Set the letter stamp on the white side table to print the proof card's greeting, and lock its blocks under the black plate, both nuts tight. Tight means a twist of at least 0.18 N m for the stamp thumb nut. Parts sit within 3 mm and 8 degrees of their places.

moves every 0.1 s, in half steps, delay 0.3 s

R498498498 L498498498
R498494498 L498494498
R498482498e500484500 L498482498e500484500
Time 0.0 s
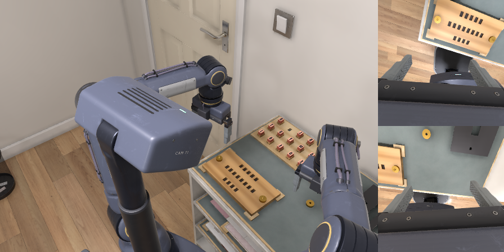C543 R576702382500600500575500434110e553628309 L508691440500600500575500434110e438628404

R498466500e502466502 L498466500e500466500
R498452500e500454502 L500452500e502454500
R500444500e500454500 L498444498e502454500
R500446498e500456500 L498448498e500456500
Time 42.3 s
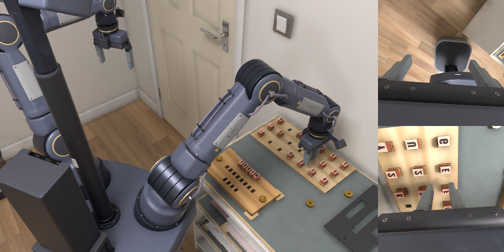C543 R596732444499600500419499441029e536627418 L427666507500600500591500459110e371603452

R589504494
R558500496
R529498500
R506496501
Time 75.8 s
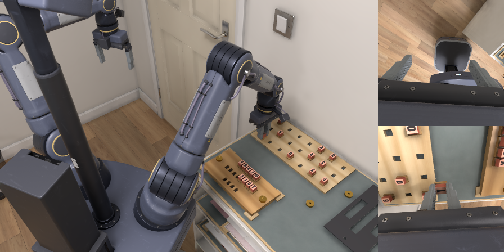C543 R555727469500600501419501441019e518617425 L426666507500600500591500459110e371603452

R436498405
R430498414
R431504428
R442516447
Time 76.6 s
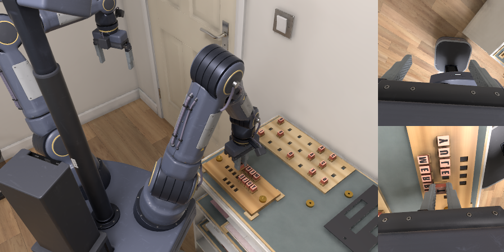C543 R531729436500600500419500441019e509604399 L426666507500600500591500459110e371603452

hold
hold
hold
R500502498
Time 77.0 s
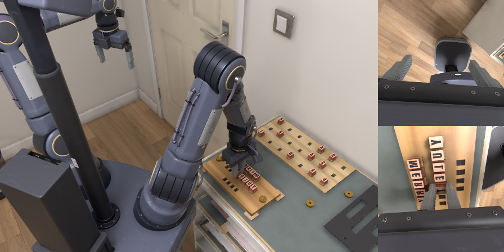C543 R529734435500600500419500441019e511606405 L427667507500600500591500459110e371603452

R503508496
R503512496
R500512498
R498508498
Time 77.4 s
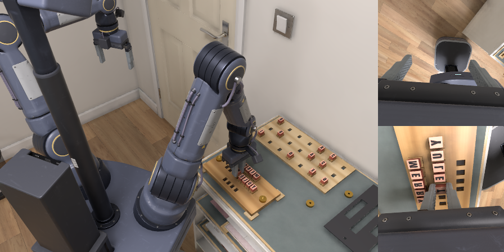C543 R530735435500600500419500441019e511606405 L426666507500600500591500459110e371603452

hold
R500500498
hold
R500500498500500500514
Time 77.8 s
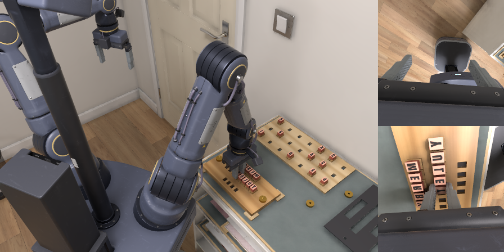C543 R530737435500600500419500441019e512607407 L427667507500600500591500459110e371603452

R500498498500500498510
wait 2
R498496498
R498476498
R501456504
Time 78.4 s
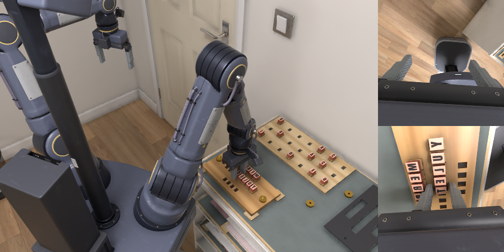C543 R530737434501600500419501441033e512607407 L426667507500600500591500459110e371603452

R514456530
R531472558
R542492580
R548504592
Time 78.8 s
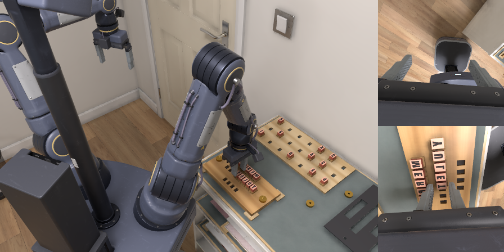C543 R530731435501600501419501441029e510605402 L426666507500600500591500459110e371603452

R550510594
R550510592
R550510594e529544567
R550510594
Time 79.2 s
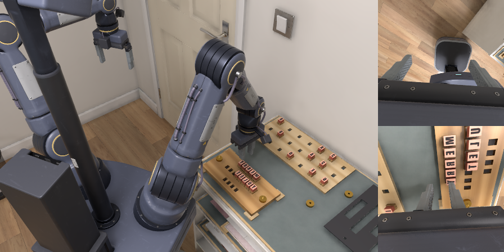C543 R539730452500600500419500441029e512608412 L427667507500600500591500459110e371603452

R550508592
R550508592
R541506578
R532506560
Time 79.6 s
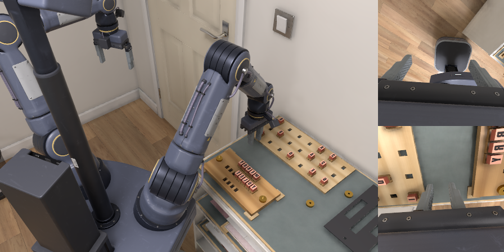C543 R550732472500600500419500441029e517616426 L427667507500600500591500459110e371603452

R518502532
hold
hold
hold
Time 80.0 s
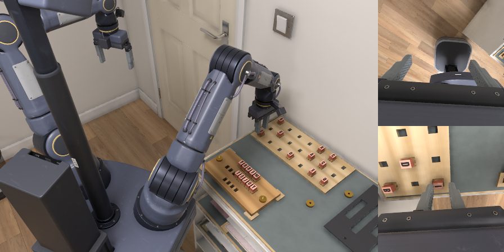C543 R558734487500600500419500441029e520626437 L427667507500600500591500459110e371603452

R498498498500500500500
R498500498
R498512498
R498524498
R498528498
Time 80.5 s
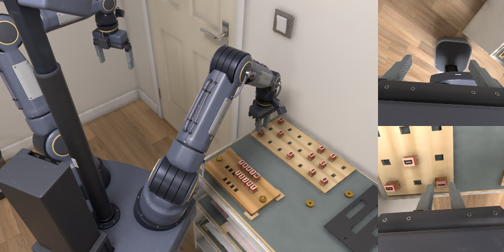C543 R558734488500600500419500441029e521627438 L426666507500600500591500459110e371603452

R498520498
R498510498
hold
hold
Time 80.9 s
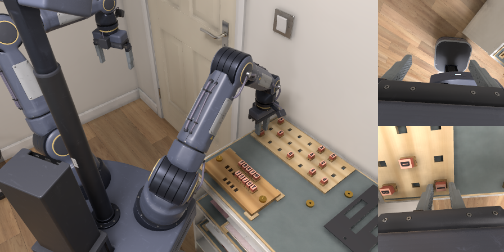C543 R558738488500600500419500441029e521629439 L427667507500600500591500459110e371603452

R500498498500500500471
hold
hold
R498498500
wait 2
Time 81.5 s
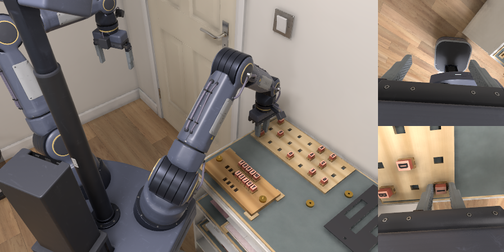C543 R558740487500600500419500441029e522630440 L426666507500600500591500459110e371603452

R498494498
R498470498
R495444493
R482436468
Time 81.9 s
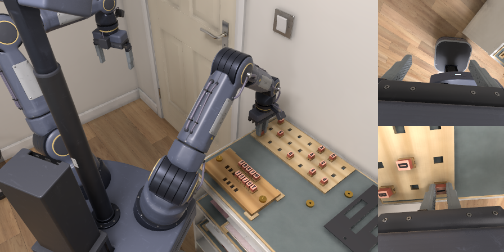C543 R558740487500600500419500441019e522630440 L427666507500600500591500459110e371603452

R469448436
R459470416
R454486407
R451496404
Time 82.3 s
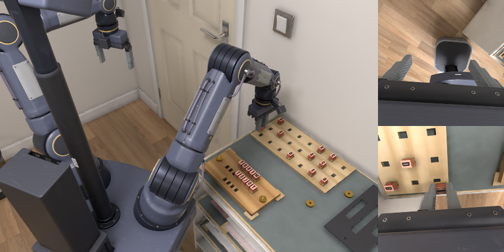C543 R556730483500600500419501441019e519624435 L426667507500600500591500459110e371603452

R449496403
R448496405
R446498407
R439498413
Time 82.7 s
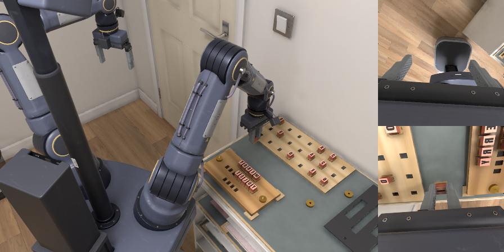C543 R546727465501600500419501441019e515613421 L427666507500600500591500459110e371603452

R433500422
R439510440e489488457
R453524459
R474534478
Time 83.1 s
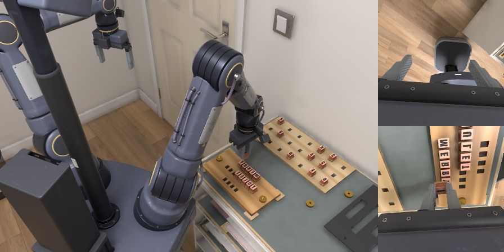C543 R535727446500600500419501441019e510606407 L427666507500600500591500459110e371603452

R489536492
R498524498
hold
hold
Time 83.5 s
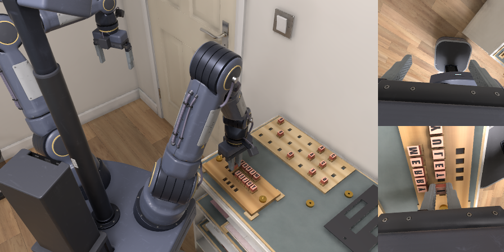C543 R527732439500600500419500441019e509605403 L426667507500600500591500459110e371603452

hold
R501504496
R501510496
R501514496
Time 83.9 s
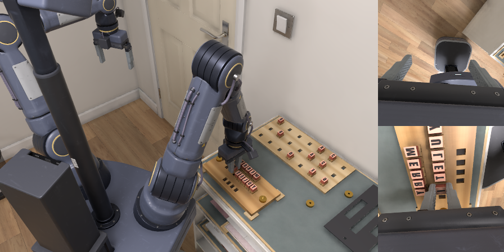C543 R527734439500600500419500441019e510606407 L426666507500600500591500459110e371603452

R501512496
R501508496
hold
hold
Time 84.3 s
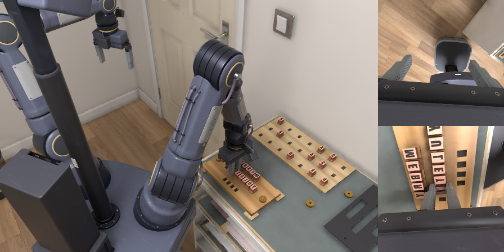C543 R527736438500600500419500441019e511607409 L426666507500600500591500459110e371603452

hold
R500500498500500500515
R500500498500500500510
hold
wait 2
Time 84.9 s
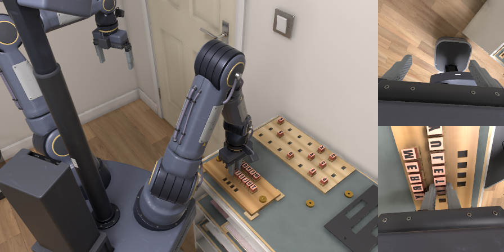C543 R527737438500600500419500441019e511607409 L426667507500600500591500459110e371603452

hold
R498486500
R498462500
R510452510
R535462530
